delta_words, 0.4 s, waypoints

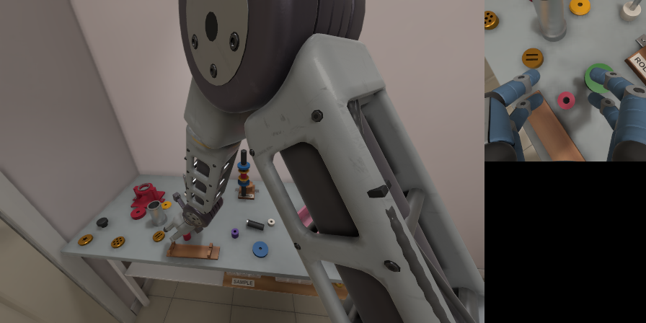R -221 513 393, -49 78 38, 62 0 79, 62, tips 19 -39 147, 18 39 147, -18 40 147, -18 -40 146. Base. Camera 1360, 0 52 85, 100 0 0

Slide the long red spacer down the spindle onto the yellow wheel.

R right 2 down 31 near 1 close 32t500517500i500482500m500482500r500518500
